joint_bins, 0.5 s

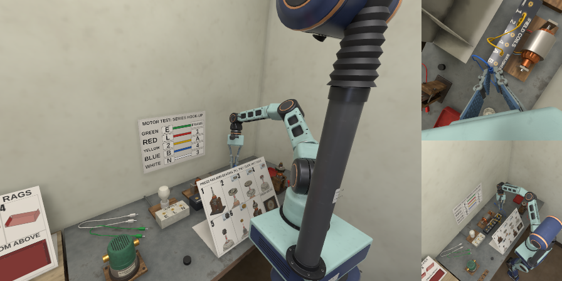R joints 40 65 55 68 143 -84 43, 565 -87 153, -27 19 -94, 55 84 1, 11. Torso joints 406. Base. Camera -271 501 671, 84 -43 -34, -45 -89 2

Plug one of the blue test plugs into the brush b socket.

104 170 126 40 159 56 129 0 128 128 128 128
